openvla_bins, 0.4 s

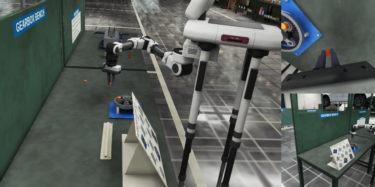R -188 -66 1742, -8 91 41, -92 -22 31, 16. Base. Camera 786, 7 -91 -41

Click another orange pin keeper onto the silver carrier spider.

182 152 86 131 86 109 19 128 128 128
